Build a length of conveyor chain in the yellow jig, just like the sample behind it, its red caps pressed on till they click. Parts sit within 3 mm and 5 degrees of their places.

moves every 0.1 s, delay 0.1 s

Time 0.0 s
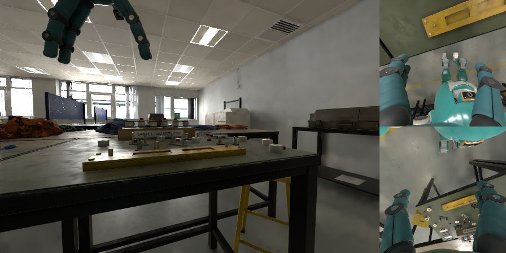C502 R528442275500600499400500504126t500425646i512574647m488574647e596413268 L460470312500600499600500495126t500575645i512426647m488426647e392425284

hold
B504499499
B515497497
B529495495
B542492492
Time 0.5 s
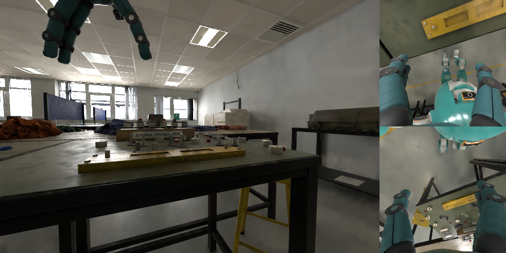C502 R528442275500600500400500504126t500425646i512574647m488574647e596414268 L460469312500600500600500495126t500575645i512426647m488426647e391425283

B552490490
B557489489
B558489489
B555490490
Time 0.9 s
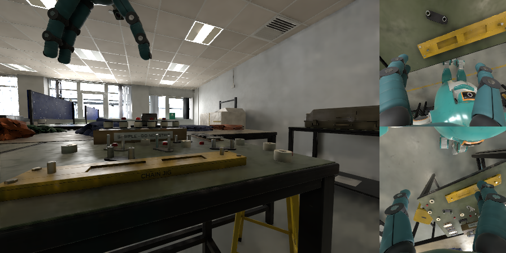C503 R528442275500600499400500504126t500425646i512574647m488574647e595413265 L460470312500600499600500495126t500575645i512426647m488426647e390425280

B548491491
B538493493
B524495495
B510498498
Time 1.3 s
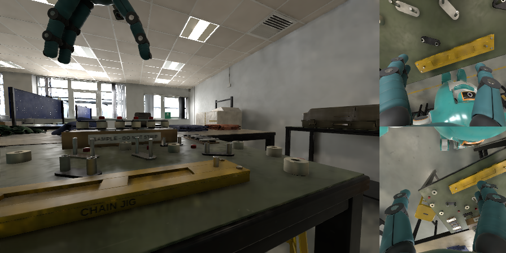C503 R528442276500600499400500504126t500425646i512574647m488574647e596413266 L460470312500600499600500495126t500575645i512426647m488426647e391425282

hold
hold
hold
hold
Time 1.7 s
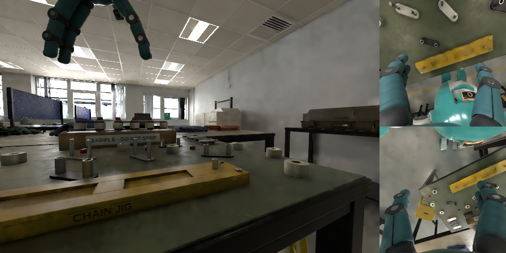C502 R528442275500600499400500504126t500425646i512574647m488574647e597413268 L460470312500600499600500495126t500575645i512426647m488426647e392425284

hold
hold
hold
R502511502t500507500i500493500m500493500e504507505 L501510507500505500500t500492500i500508500m500508500
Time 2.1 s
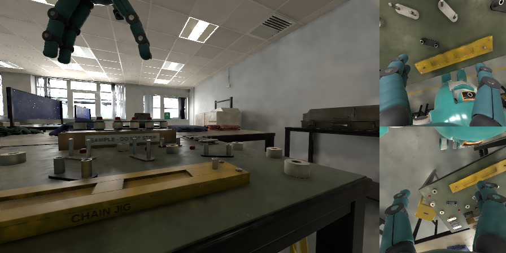C502 R528442275500600499400500504126t500425646i512574647m488574647e596413268 L460470312500600499600500495126t500575645i512426647m488426647e392425284

R504523504500501500500t500512500i500488500m500488500e508515510 L503522516500510500500t500488500i500512500m500512500
R507536508500502500500t500511500i500489500m500489500 L504531526500516500500t500489500i500511500m500511500
R509544509500502500500t500509499i500490499m500490499 L505535533500521500500t500491499i500511499m500511499
R511551510500502500500t500507500i500489500m500489500 L506538539501525500500t500493500i500511500m500511500
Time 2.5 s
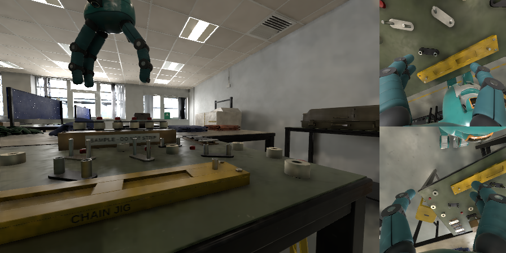C503 R530454277500600499400500506109t500437646i512562647m488562647e600419271 L462480320500600499597499477108t500563646i512438647m488438647e393429288

R512556511500502500500t500506500i500489500m500489500e520523500 L507539543501527500500t500494500i500511500m500511500
R512557512500503500500t500506500i500495500m500495500e518522499 L507539541501525500500t500494500i500505500m500505500
R512554512t500507500i500496500m500496500 L506536536501522500500t500493500i500505500m500505500
R511549510501502500500t500501500 L504529528501518500500i500500499m500500499
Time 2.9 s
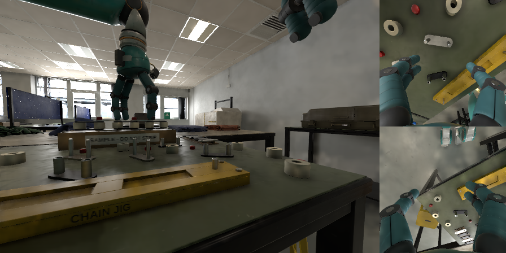C503 R535478282500600499401501510091t500444646i512552647m488552647e608428271 L465497338500600499582499442090t500556646i512449647m488449647e399438298

R509542509501502501500t500510501i500488500m500488500 L503522520501513500500t500496501i500508500m500508500e510509509
R507532507t500502500i500499500m500499500 L502514512501508500500t500501500i500502500m500502500
R505523504500501500500t500506500i500496500m500496500 L501508506501504500500t500499500i500503501m500503501
R503514503t500499499i500504500m500504500 L500504502t500485499i500510500m500510500
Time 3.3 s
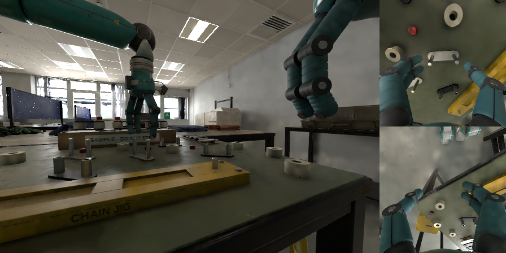C503 R539494286500600500401500512079t500451646i512546647m488546647e613437272 L466505345500600500570500429082t500552646i512453646m488453646e404443302

R502509502 Lt500497499i500499500m500499500
L500500500500500500500
R500501500 Lt500506500
hold
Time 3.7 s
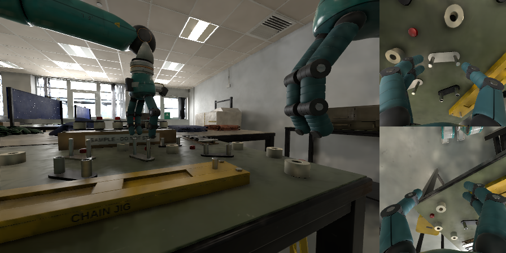C502 R540498287500600500401500513082t500450646i512548647m488548647e613439272 L466506346500600500570500428077t500547645i512454647m488454647e404444303

hold
L500502499
L501504498500501500500
L501508497
L500510498
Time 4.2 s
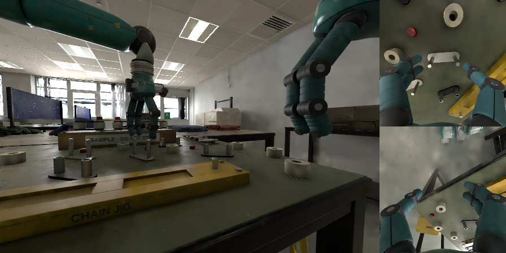C502 R540498287500600500401500513082t500450645i512549647m488549647e613439272 L467507345500600500570500428080t500550646i512452647m488452647e404444303

L500511499
L500510500
L500508500
L500506500
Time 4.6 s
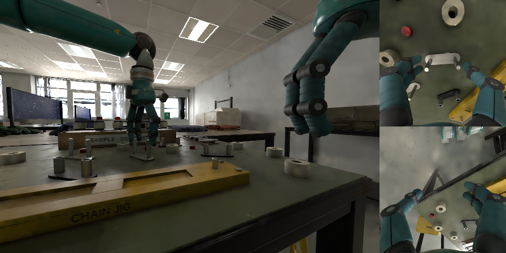C503 R540498287500600500401500513082t500450645i512549647m488549647e613439272 L467511345500600500569500428080t500550646i512452647m488452647e404446303

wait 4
L500500500
hold
hold
Lt500486500m500510500
Lt500487500
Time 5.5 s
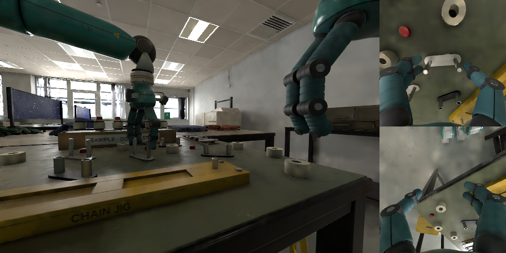C502 R540498287500600500401500513082t500450645i512549647m488549647e613439272 L467513345500600500569500428080t500550646i512452647m488452647e404447303

Lt500488500m500510500
Lt500488499m500510499
Lt500487499
hold
Lt500489499
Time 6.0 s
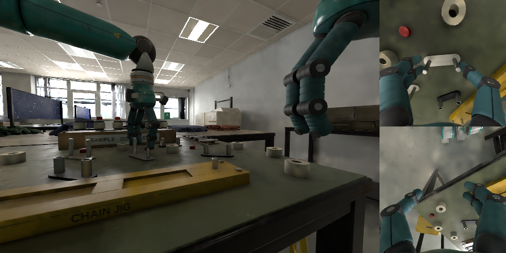C502 R540498287500600500401500513082t500450645i512549647m488549647e613439272 L467513344500600500569500428069t500540646i512452647m488456647e404447303

Lt500491499m500513500
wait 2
R497502509 L500496500
R493503518 L501492498500499500500
R489505528e488501516 L504489493500495500500
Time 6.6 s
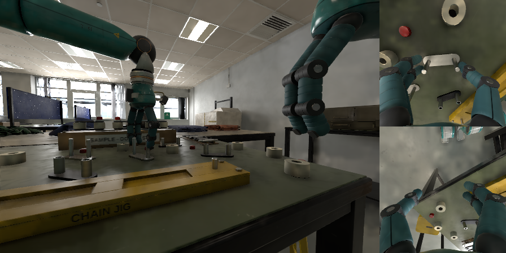C502 R539498288500600500401500513082t500450645i512549647m488549647e613439273 L467512344500600500569500428069t500539646i512452647m488455647e404447303

R486506537e483501520 L507488486500491500500
R483507545 L513487475500483500500
R482508550 L520489464500474500500
R481508552 L526491453500467500500
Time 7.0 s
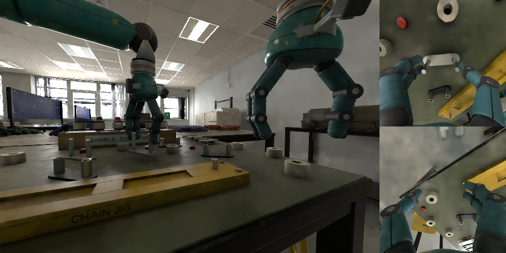C502 R534501304500600499401500513082t500450645i512549647m488549647e605441282 L470508338500600500579500439069t500539646i512452647m488455647e403443302

R481508552e471507524 L530493446500462500500e511479496
R481509551e469507523 L529496448500463499500e515479497
R481508551e468507521 L525499454500467499500
R482508547 L519502464499474499500
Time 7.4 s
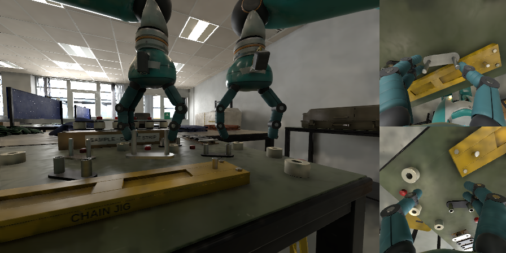C502 R526504326500600499401500513082t500450645i512549647m488549647e593444294 L481504316500600501599500487068t500539646i512452647m488455647e408435301

R485508541 L513504475499481500500
R489508531 L508505485500488500500
R492506522 L505505491500494500500
R495505514
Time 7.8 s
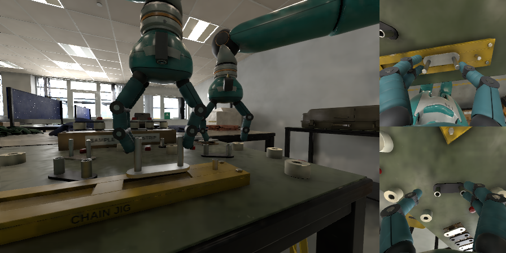C503 R520508344500600499401500513082t500450645i512549647m488549647e581449301 L487506304500600500599500517068t500539646i512452647m488455647e414432301

R497504508
hold
R499501501
hold
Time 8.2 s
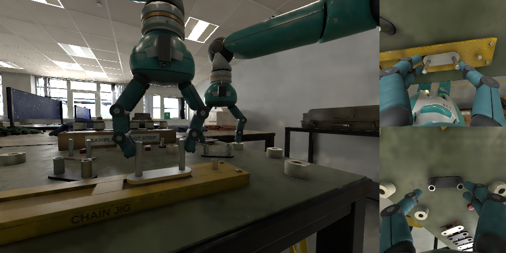C503 R518510348500600500401500513082t500450645i512549647m488549647e577450302 L488507303500600500598500519068t500539646i512452647m488455647e414432301

R500500500
hold
hold
R500501499 L500500500497500498500
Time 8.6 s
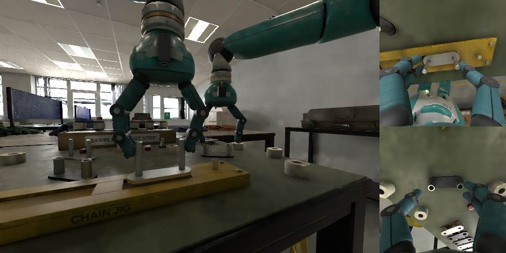C503 R518510348500600500401500513082t500450645i512549647m488549647e577451302 L487507303500600500598500518068t500539646i512452647m488455647e414432301

R499503499 L498499500493500496500
R499505499 L497499500493501496500
R498505498 L497499499
R499505498
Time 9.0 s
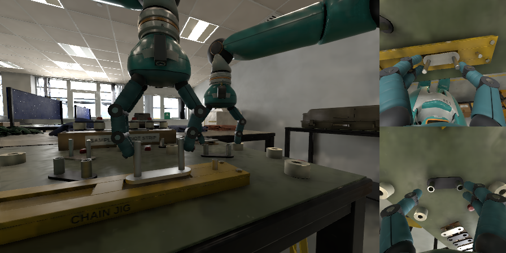C503 R518511348500600500401500513082t500450645i512549647m488549647e578451302 L487507303504600493598498518068t500539646i512452647m488455647e411434301

R500505499 L500500499
R500505500 L500502500
R500505500 L500503500
R500505500 L499502501
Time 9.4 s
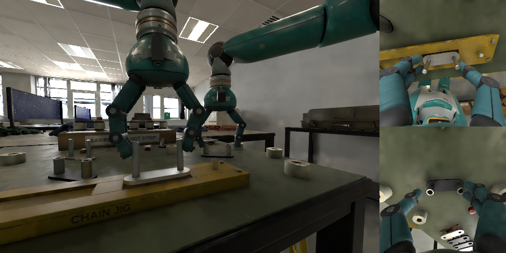C502 R518513347500600500401500513082t500450645i512549647m488549647e578452303 L487507303504600492598497518068t500539646i512452647m488455647e410435301

R500505500 L499501502
R500505500 L499501502501500500500
R500505500 L500501499503500501500
R500504500 L501501497505500502500
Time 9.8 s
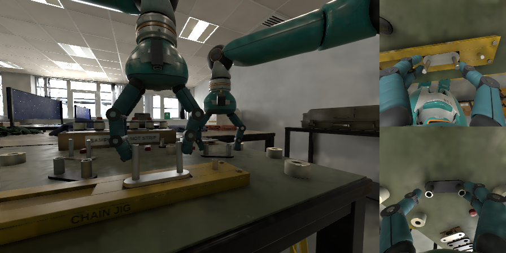C503 R517515348500600500401500513082t500450645i512549647m488549647e578453303 L486508303504600493598497518068t500539646i512452647m488455647e410435301

L502502496505500502500
L502502497504500502500
hold
hold
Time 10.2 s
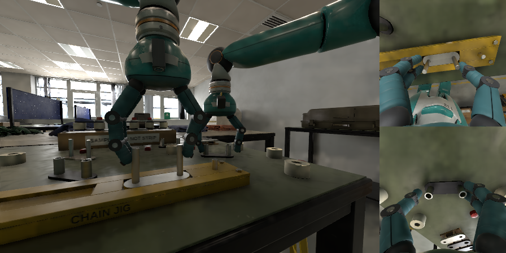C502 R517516348500600500401500513082t500450645i512549647m488549647e578454303 L487509302501600500598499518068t500539646i512452647m488455647e412433301

hold
Rt500514500i500497500m500497500
Rt500513500
Rt500512500
Rt500511500
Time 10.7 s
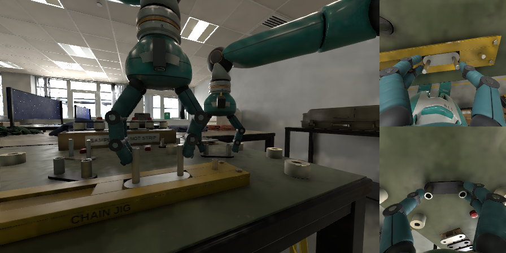C502 R517516348500600500401500513072t500459646i512547647m488547647e578454303 L487509302501600500598499517068t500539646i512452647m488455647e413433301

Rt500512499m500497499
Rt500513498i500498499m500496499
Rt500513498i500496499
Rt500513498i500494500m500491500
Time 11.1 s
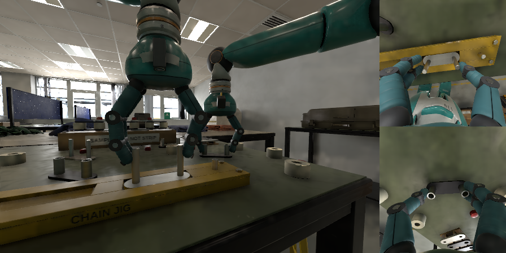C503 R518516348500600500401500513068t500464646i512549647m488549646e578454303 L487509302501600500598499517068t500539646i512452647m488455647e413433301

Rt500513498i500491500
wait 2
Lt500496500m500506500
Lt500499500m500500501
L500499500t500502500i500498500m500498500
Lt500503500i500497500m500497500
L500499500t500504500i500495500m500497500
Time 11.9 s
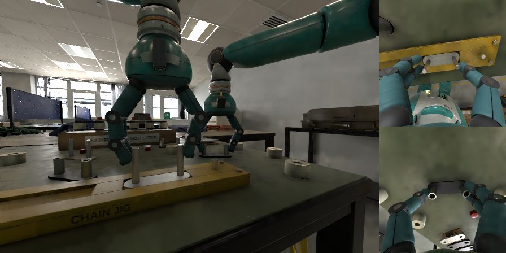C503 R517516348500600500401500513066t500467646i512549646m488550646e578454303 L487509302501600500598499517070t500540646i512452647m488453648e413433301

L499497500t500510500i500494500m500495500
L498490502500502500500t500509499i500498500m500497499
R500498499 L494482505500505500500i500502500m500500499
R499489496500498500500 L486476511500512500500i500504500
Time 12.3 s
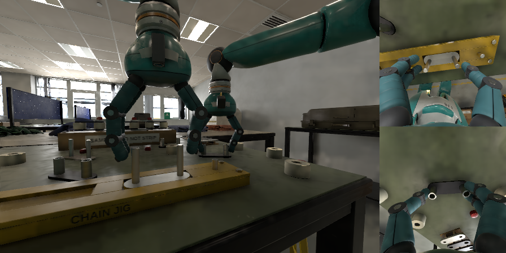C503 R517516348500600500401500513066t500467646i512549646m488550646e578454303 L486507302501600500599499516083t500548646i512447647m488449647e412433301

R496479491500496500500e500486497 L478474517500521500500e479497488
R492474480500493500500 L468479525500530501500
R487473467500489500500 L461486531500536501500
R482474453500484500500 L458494534500539501500
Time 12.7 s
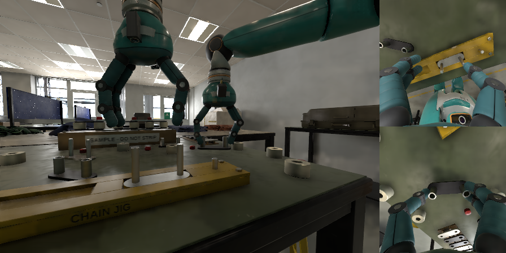C502 R516509343500600500400500507066t500467646i512549646m488550646e578449302 L477496310501600500599499486083t500551645i512450647m488451647e403432296

R478477444500480500500e500482494 L458500534501540501500
R479481445500480500500e497483495 L458504533501540501500e479513491
R482485451499483500500e494487497 L458507533500540501500e482512492
R486492462499487500500 L459509534500540501500
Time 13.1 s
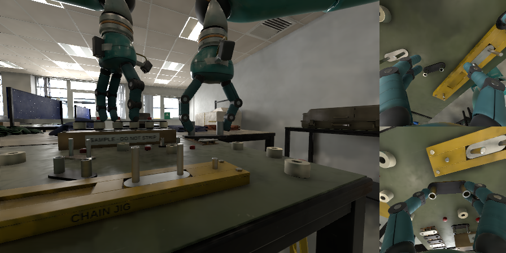C502 R507499321500600501402500480066t500467646i512549646m488550646e579442299 L460496325501600500575499434083t500551645i512450647m488451647e391439293

R489498473499490500500 L459511534500539501500
R493502484499494500500 L463512530501536501500
R496504491499497500500 L468513526501532501500
R499503496 L475512520500524501500
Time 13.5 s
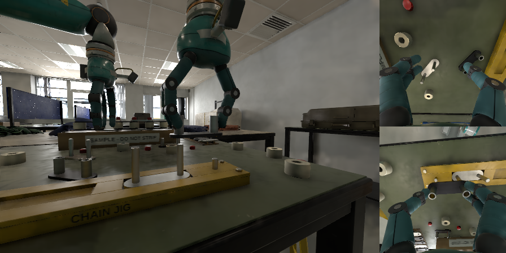C503 R502497308500600500406500465066t500467646i512549646m488550646e576440299 L442500340501600500527499404083t500551645i512450647m488451647e385445291

R500502499 L482511515500517501500
L489509509501511500500
R500500500 L494507505501506500500
L497504502500503500500
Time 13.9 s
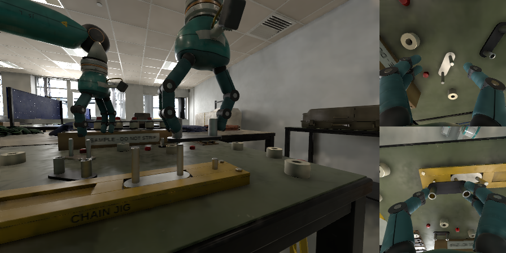C503 R502498307500600500407500464066t500467646i512549646m488550646e576440300 L434505347500600500499500400083t500551645i512450647m488451647e384449291

hold
hold
hold
hold
R501499500 L499500499500494500500
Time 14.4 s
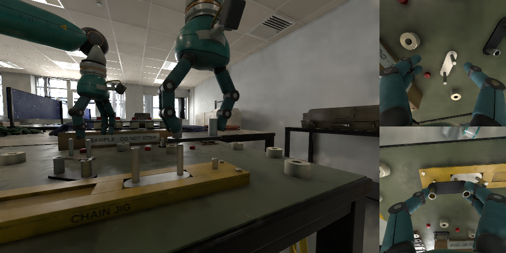C503 R502498307500600500407500464066t500467646i512549646m488550646e576440300 L433506348500600500497500400083t500551645i512450647m488451647e384449291

R503500500 L498500499500488500500e499495497
R503500501500501500500 L496500498500481500500
R502500501 L495500497500475500500
R501499500 L493500497500470500500
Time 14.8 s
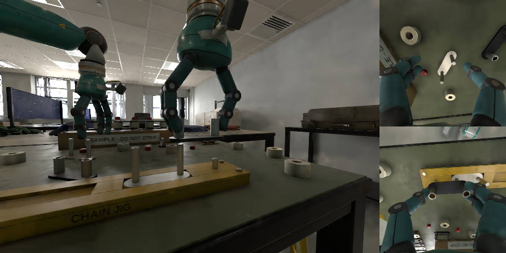C503 R502498308500600500406500465066t500467646i512549646m488550646e577440299 L432506347500600500514500401083t500551645i512450647m488451647e383448290

L492500497500466500500
L491500497500465500500
L492500497500466500500
L493500497500469500500
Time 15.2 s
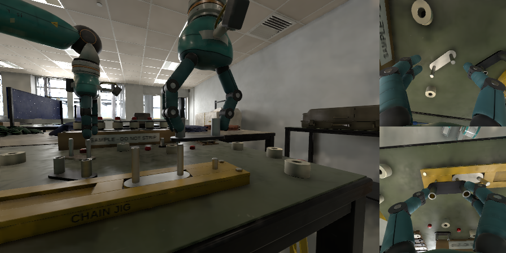C503 R503498308500600500406500465066t500467646i512549646m488550646e577440299 L429506346500600500559500419083t500551645i512450647m488451647e381448288

L494500497500472500500e497496495
L495500498500478500500e498496496
L497500499501485500500e498498497
L498500499500491500500
